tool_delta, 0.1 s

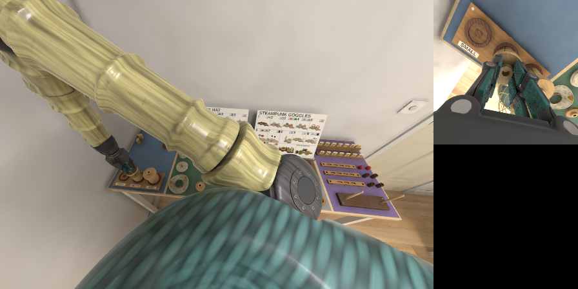R -483 716 383, 0 100 0, 96 0 29, 22. Base. Camera 849, 0 79 61, 100 0 0

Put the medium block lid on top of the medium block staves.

R499500499500500500491 B500500500
